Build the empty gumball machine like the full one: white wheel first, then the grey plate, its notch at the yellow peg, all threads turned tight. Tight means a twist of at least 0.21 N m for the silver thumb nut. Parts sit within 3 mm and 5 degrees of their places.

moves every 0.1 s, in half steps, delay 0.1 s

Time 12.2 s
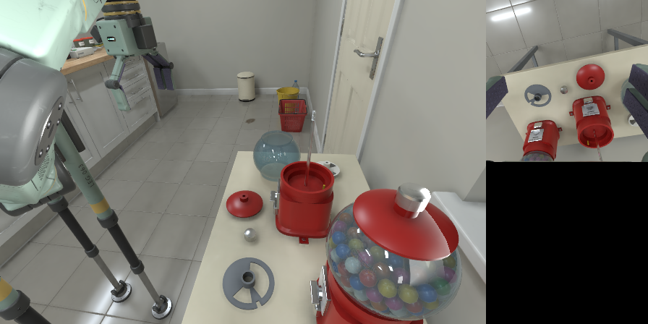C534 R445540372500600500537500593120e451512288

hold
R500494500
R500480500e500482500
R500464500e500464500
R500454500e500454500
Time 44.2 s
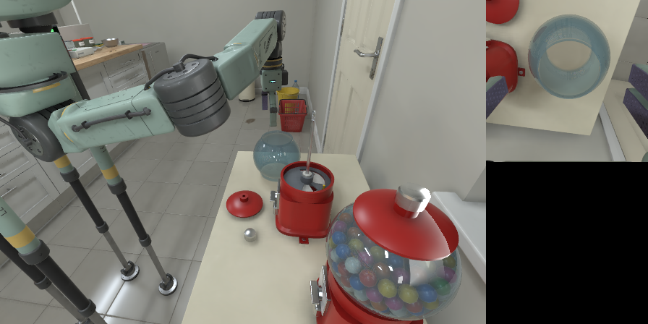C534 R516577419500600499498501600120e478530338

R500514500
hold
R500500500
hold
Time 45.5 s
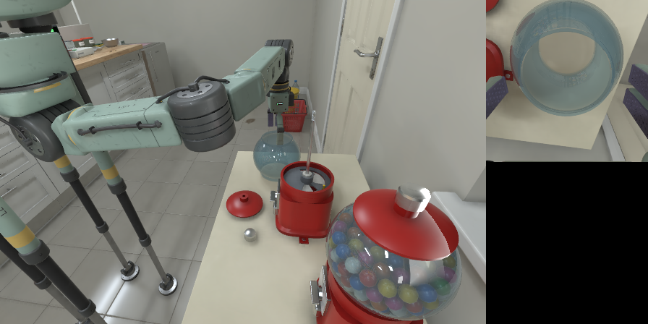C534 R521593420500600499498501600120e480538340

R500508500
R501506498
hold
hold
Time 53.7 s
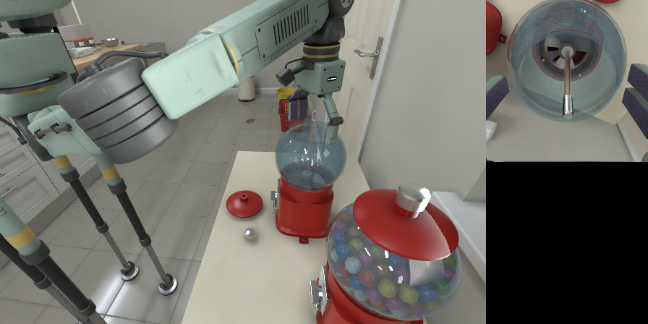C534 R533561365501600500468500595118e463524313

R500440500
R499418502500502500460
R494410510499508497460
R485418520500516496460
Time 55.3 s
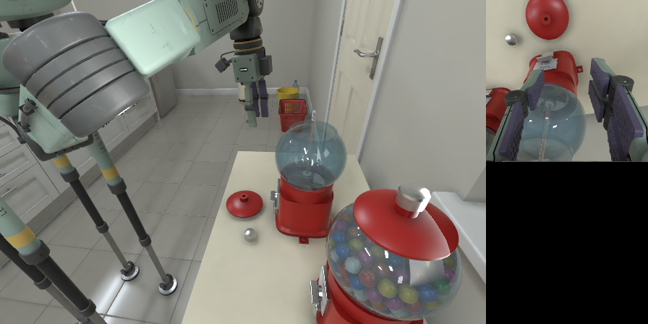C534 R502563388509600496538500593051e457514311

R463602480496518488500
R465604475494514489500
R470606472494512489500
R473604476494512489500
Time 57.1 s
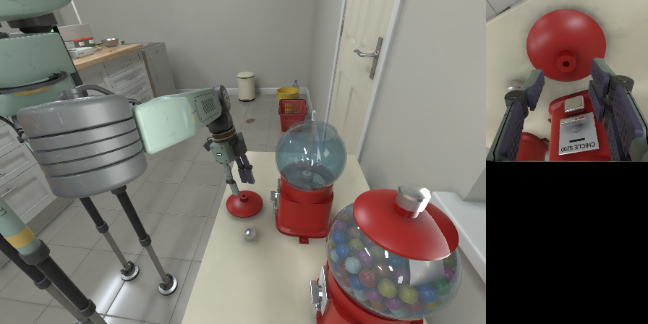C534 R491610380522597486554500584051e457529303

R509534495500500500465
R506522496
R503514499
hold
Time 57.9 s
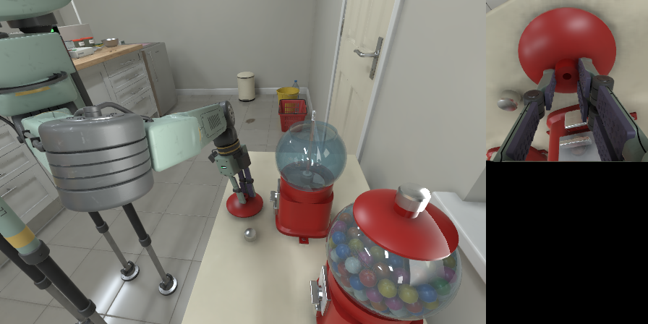C534 R493618378521597486554500584024e458533303

R500470500
R498438499
R494414498e476458490
R491394496500498500500e469454487
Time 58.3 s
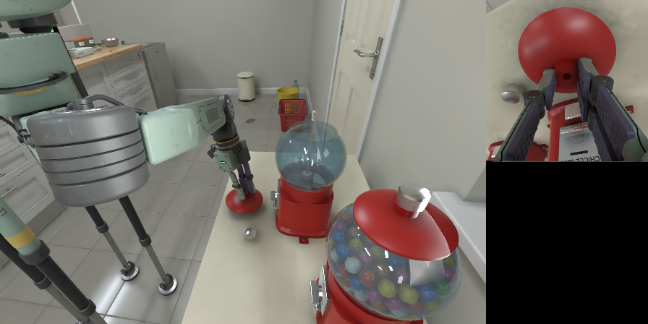C534 R492612378521597486554500584024e457530302

R488390497500496500500e470458490
R488386497500496500500e478484486
R491388496500496500500e483492489
R499388493
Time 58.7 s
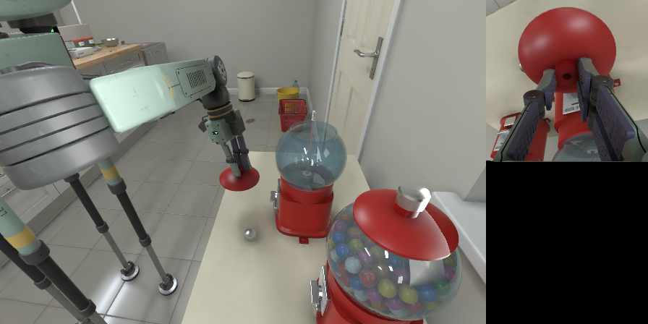C534 R490589378522597487552500585024e450522299

R509388493
R522388494
R534394492
R544394492
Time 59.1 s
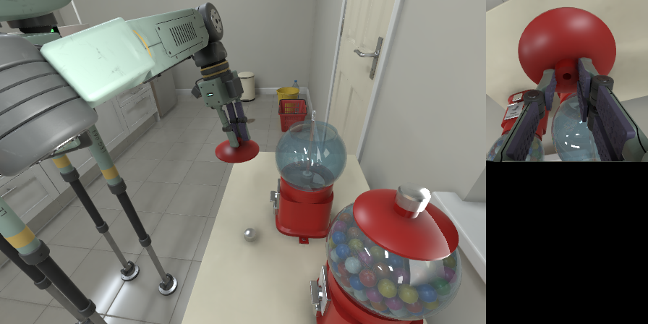C534 R492566376522597487551500586024e447516300

R551400491
R560402490500502500500
R567412489498504499500
R579424481498504499500
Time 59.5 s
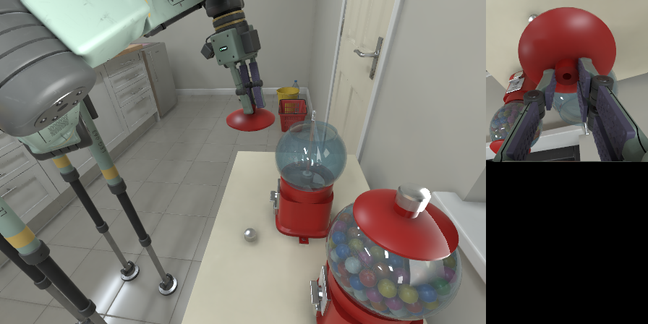C534 R502544374521597488551500586024e448508305

R590440477
R599468470501502498500
R599494470
R586514471499502497500
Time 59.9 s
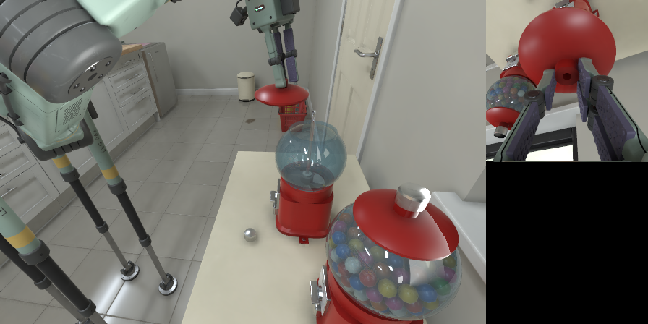C534 R520532370520597487553500585024e453505313

R565524479
R535526489
R512522496
R503518499
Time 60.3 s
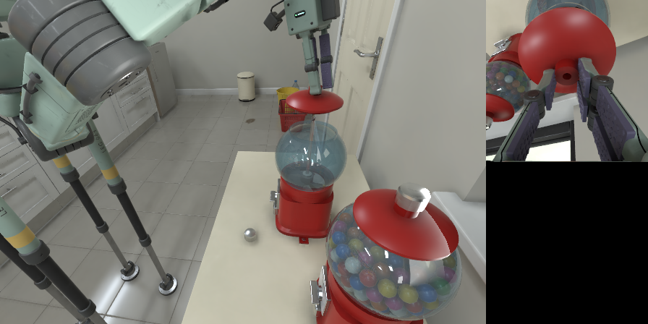C534 R534535365521597486554500584024e458508317

R500512500
hold
hold
hold
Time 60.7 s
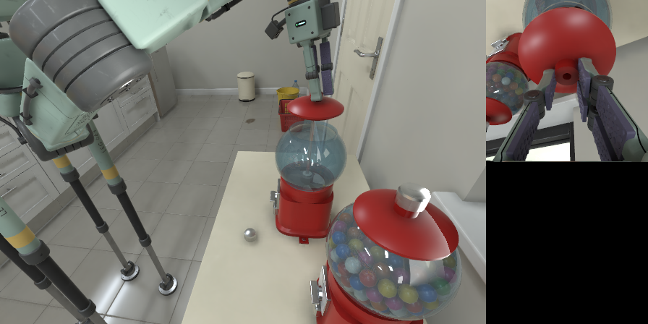C534 R534538365521597486554500584024e458509316

R500502500
R500506500500502500500
R502508501
R500510500
R500510500
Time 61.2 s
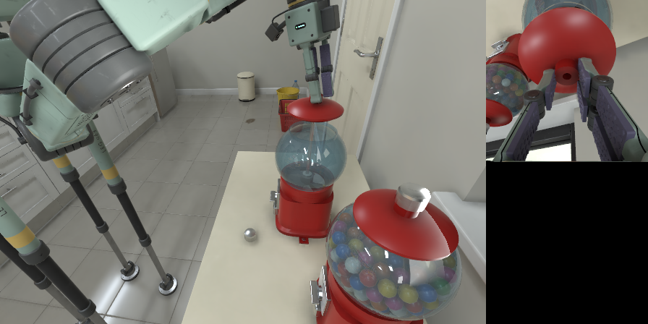C534 R534539365521597486555500584024e458509316

R500510500
R500508500
R497510501499500497500
R497510501498500495500
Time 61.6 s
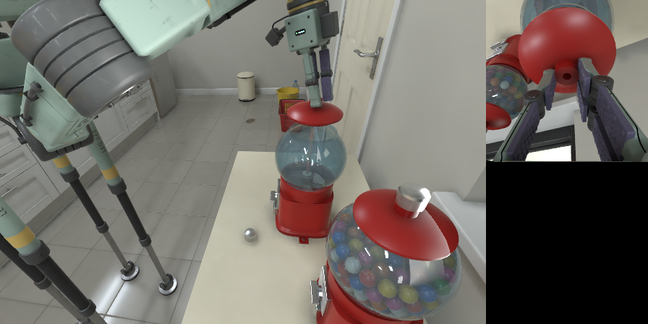C534 R534542365521597486555500584024e458510315

R497510503498500495500
R497510503
R499510502498500499500
R499510502
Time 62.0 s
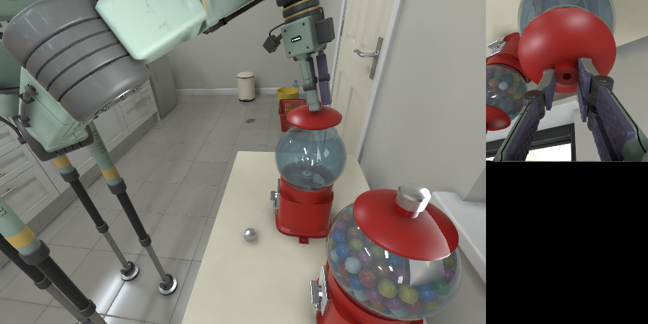C534 R534544365524596485555500584024e457511314

R499510502
R498510499
R500510500501498503500
R500510500503500503500
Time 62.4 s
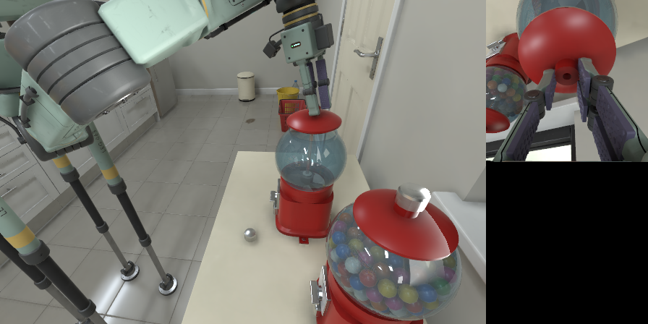C534 R534546365524596484555500584024e458511313

R500510500503500503500
R501510498503500503500
R503510499
R503510499501500503500
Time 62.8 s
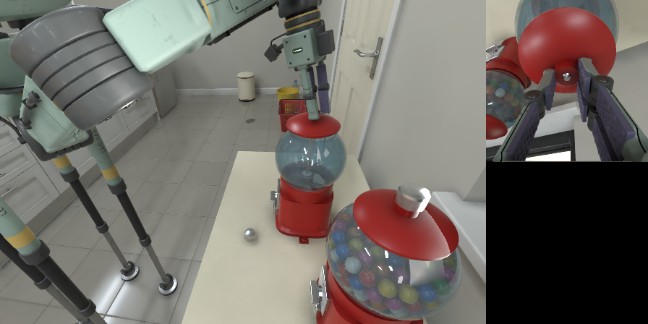C534 R534548365522597486555500584024e458513313

R500510500
R500508500
R500508500
R500508500
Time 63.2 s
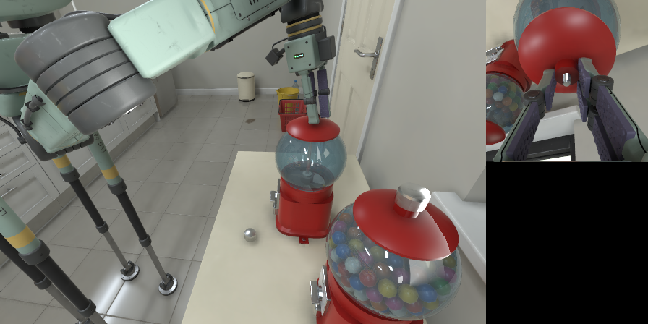C534 R534551365521597486555500584024e459514313

hold
hold
R500500500
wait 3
R500500500500500500517
hold
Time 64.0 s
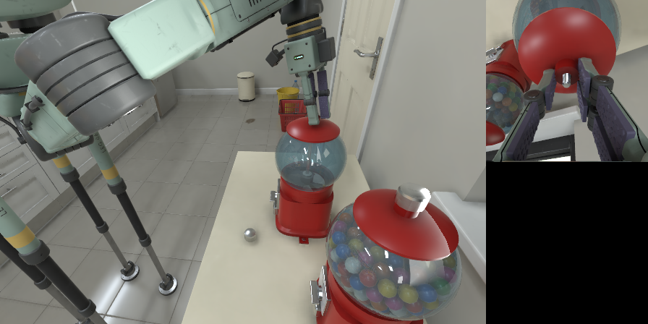C534 R534551365521597486555500584024e459514313

hold
hold
hold
hold
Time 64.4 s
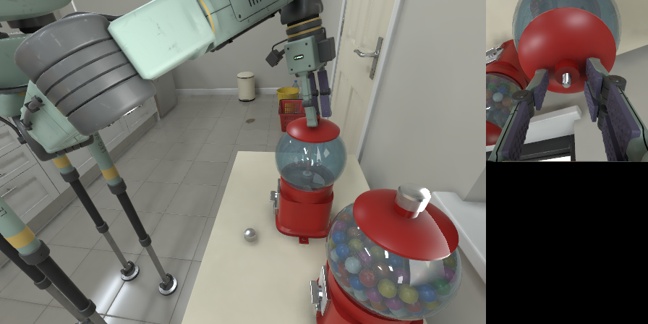C534 R534551365521597486555500584041e459514313

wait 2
R500490500
R500476500
R498450499
R496436500500500500515
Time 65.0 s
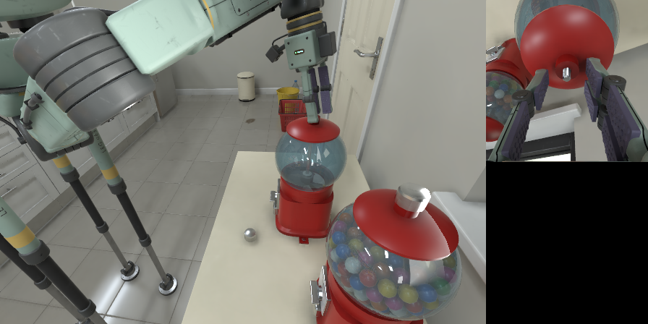C534 R534548365521597486555500584041e459513313

R479446504500496500500
R458470508500494500500
R433502511502490501500
R414528510501486503500
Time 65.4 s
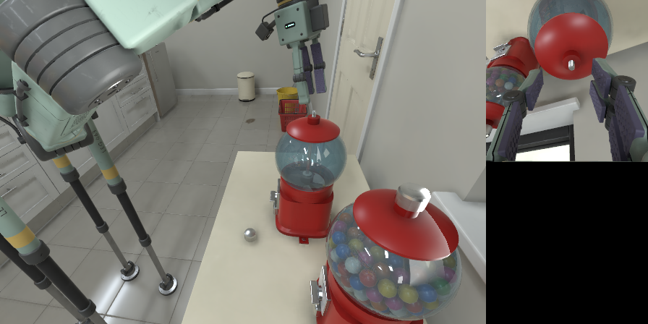C534 R528538366522597487552500585056e456509314

R406548498502484505500
R407560483504484510500
R418568462506484516500
R428572444508484518500
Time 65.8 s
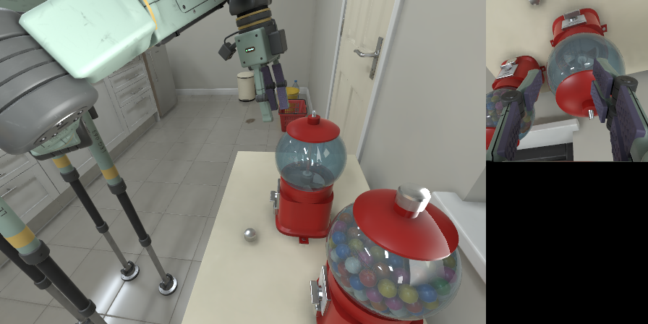C534 R509548365519598491542500591056e448513302

R443574435508486518500
R454578433508488518500e440538447
R465592444506490518500e446530458
R474602459503492514500e466542468
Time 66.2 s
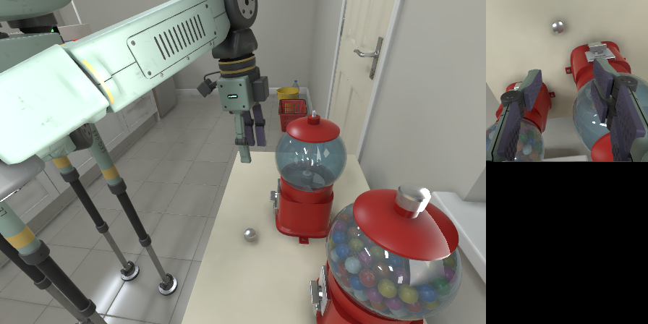C534 R498564352508600498533500595056e436524289

R487608479502494510500
R494614493501496507500
R500614504500496504500
R503612508
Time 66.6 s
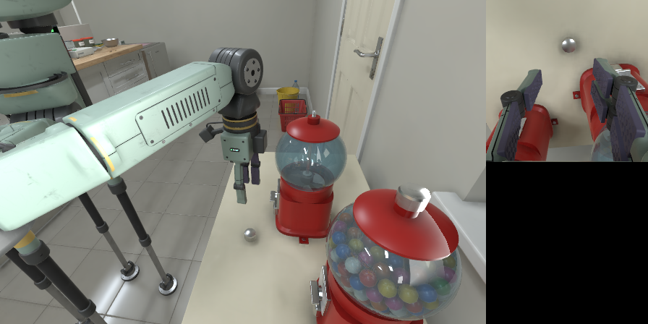C534 R495587348501600500529500596056e432534283

R503598508502498501500
R500580504
R499556502500500500500
R500534500
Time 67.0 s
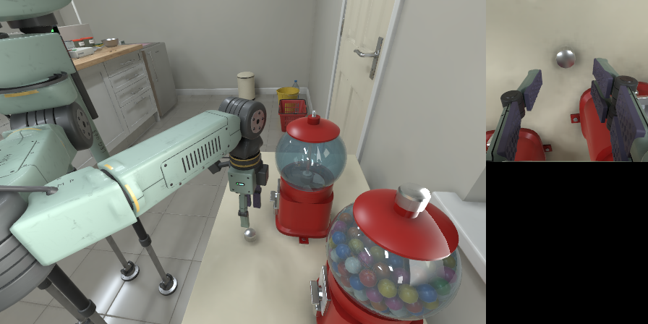C534 R496607349500600500527500596056e434544283

R500514500
R500504500
R500500500
hold
R500502500
R500510500
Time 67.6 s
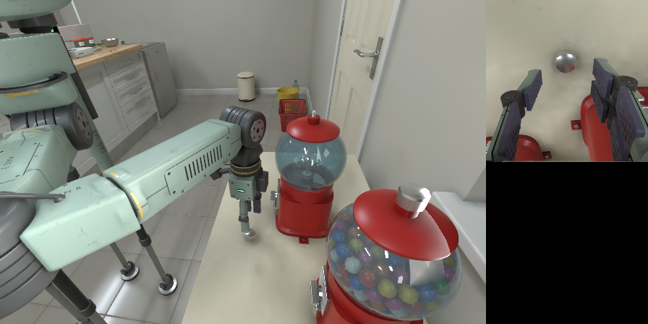C534 R496610349500600500528500596056e434546283

R500522500
R500540500
R501552498
R501552498
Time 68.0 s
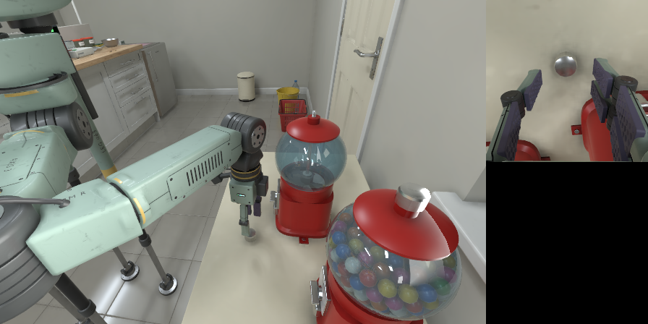C534 R496614349500600500528500596056e434549283

R500542500500500500465
R500528500
R500518500
hold
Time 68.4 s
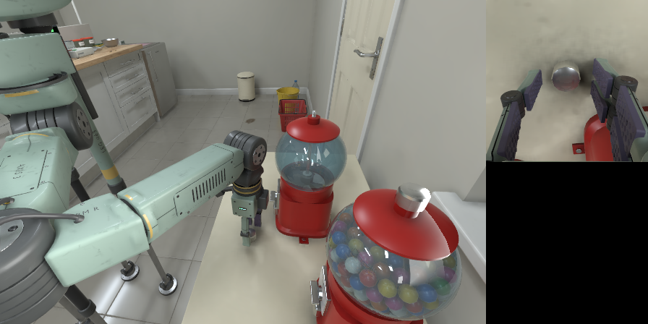C534 R496623349500600500528500596056e435553283

R500502500
hold
hold
hold
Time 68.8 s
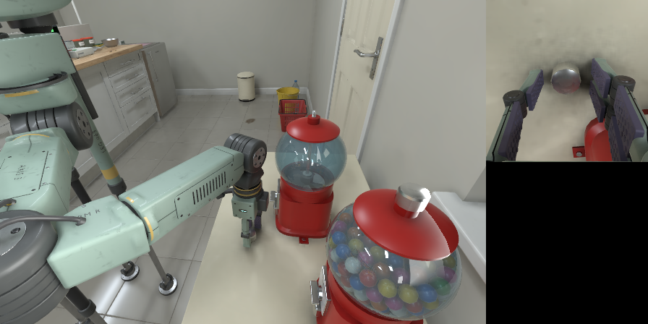C534 R496624349500600500528500596049e435553283

hold
hold
hold
R498486499
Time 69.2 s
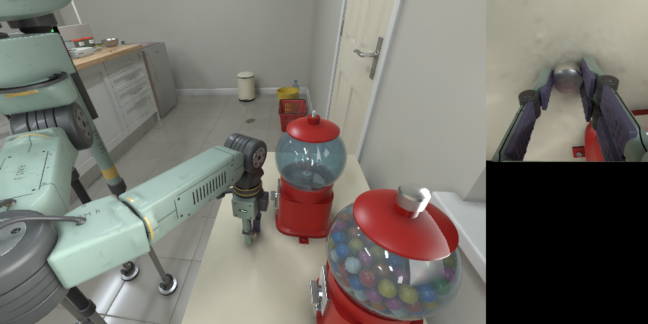C534 R496624349500600500528500596031e435553283

R500468500
R501440503e499478497
R501416507
R504398512500498500500
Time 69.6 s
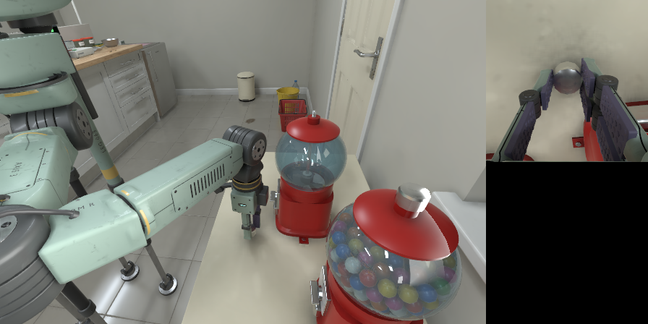C534 R496618349500600500528500596030e434551283

R504392517
R506388518500498500500
R508388518
R509386521500498500500
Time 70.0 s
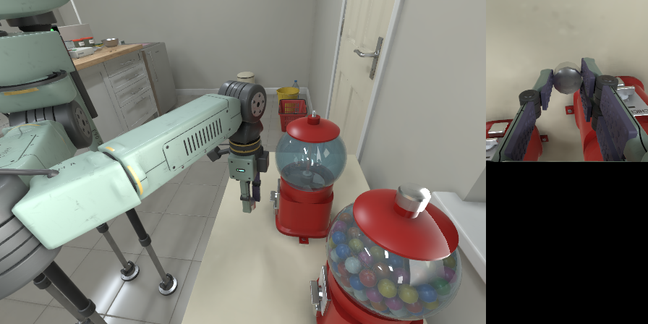C534 R496596352501600500526500596030e436539285

R510386522499498502500
R514388519
R519390517
R528390516
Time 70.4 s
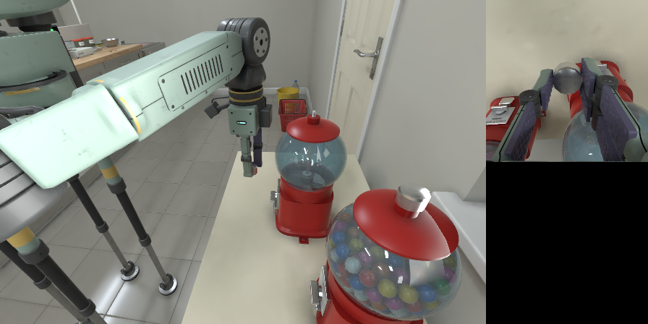C534 R499572356500600500525500597030e440527289

R536394513
R548396509500502500500
R558402507500504500500
R569414507500506500500
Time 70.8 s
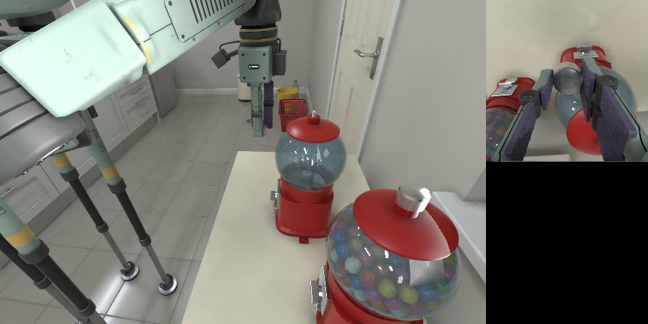C534 R506549359500600500526500597030e446516298

R580428512
R584462518
R586492523499500497500
R575522523
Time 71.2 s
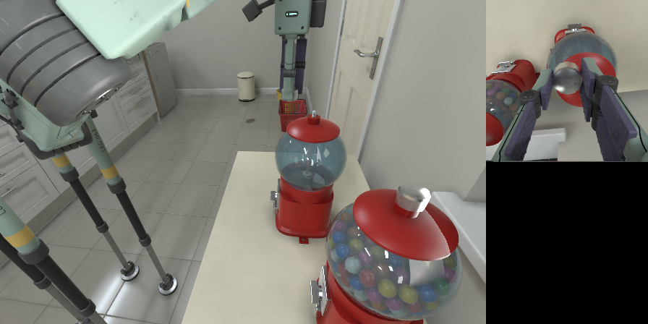C534 R521534361499600501528500596030e456510312

R559536520
R534538512499498497500
R514530504
R503518499
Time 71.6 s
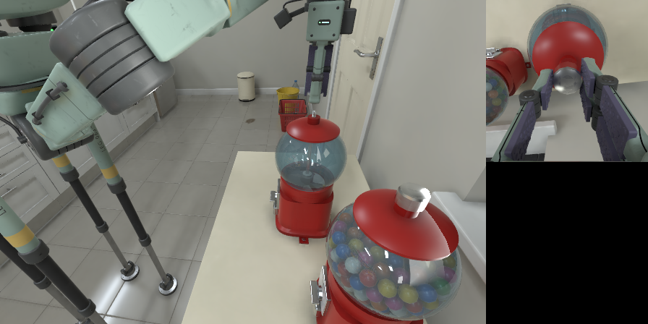C534 R533540366499600500527500596030e463512320

R501512498
R500506500
hold
hold
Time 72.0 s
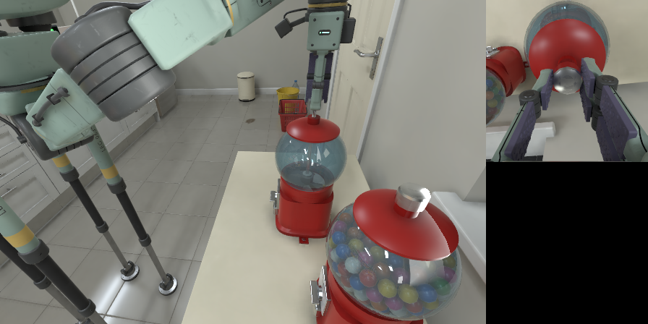C534 R534542366500600500527500596030e463513319

hold
R500504500
R500508500
R501510498
R500510500
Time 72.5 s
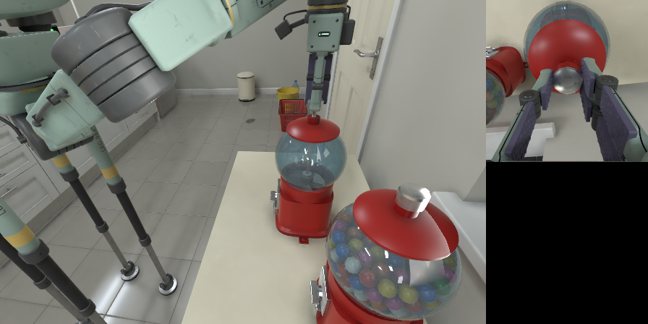C534 R533543366500600500527500596030e463514319

R500510500
R500508500
R500508500
R500510500
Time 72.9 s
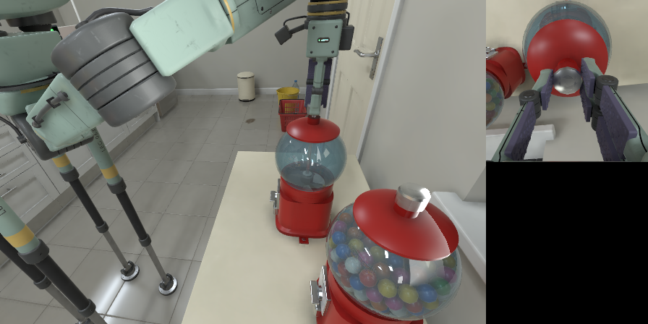C534 R534545366500600500527500596030e463515318

R500510500
R500500500
hold
hold
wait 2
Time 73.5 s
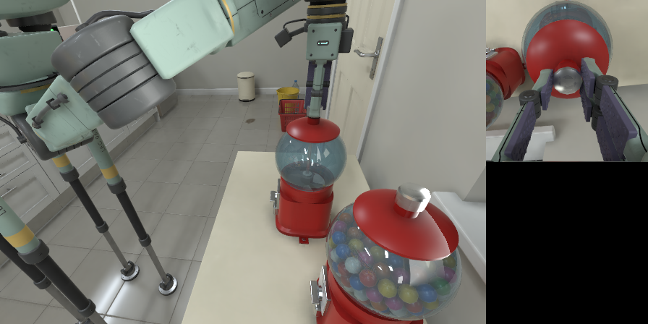C534 R533546366500600500527500596030e463515318

hold
R500500500500544500500
R500502500500590500500
R500502500500608500500
R500502500500610500500
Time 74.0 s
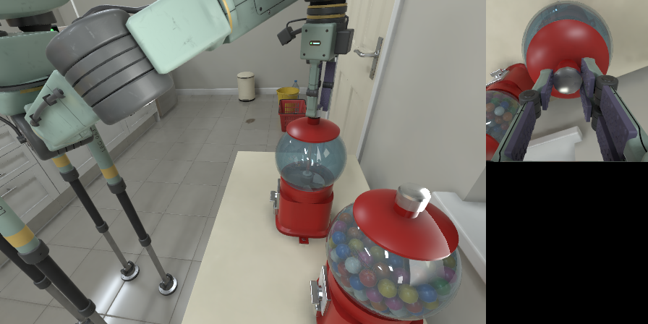C534 R533546366500600500563500578030e462514318

R499502502500610500500
R499502502500608500500
R499502502500582500500
R500502500500554500500
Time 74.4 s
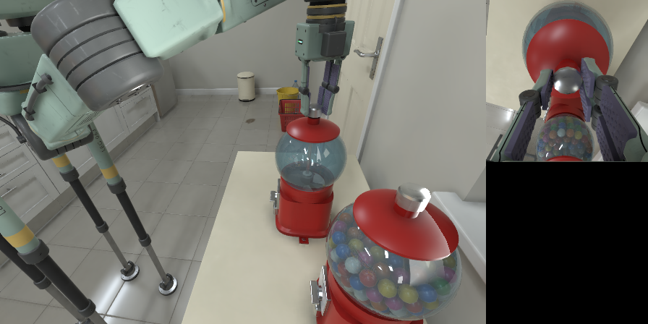C534 R533546366500600500599500513030e461510318

R500502500500540500500
R499502502500536500500
R499502502500536500500
R499502502500540500500
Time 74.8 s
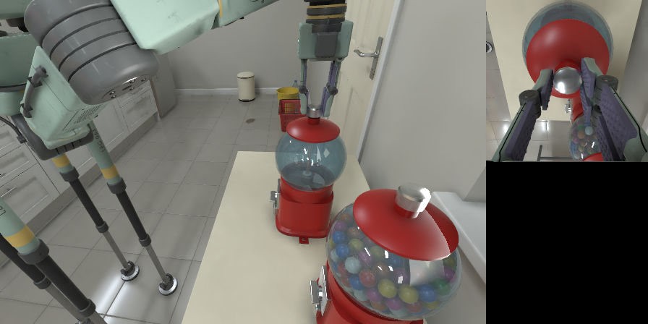C534 R533546366500600500599500483030e460508318

R499502502500566500500e501502498
R499502502500592500500
R499502502500608500500e503504499
R499502502500608500500e503506499
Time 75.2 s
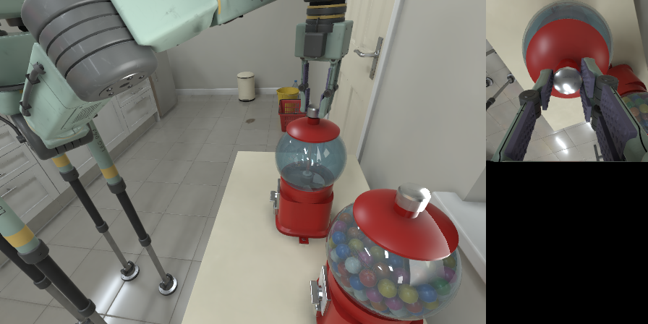C534 R533546366500600500577500436030e459507319

R501502503500610500500
R501502503500610500500e502504501
R501502503500612500500
R501502503500612500500e500500500
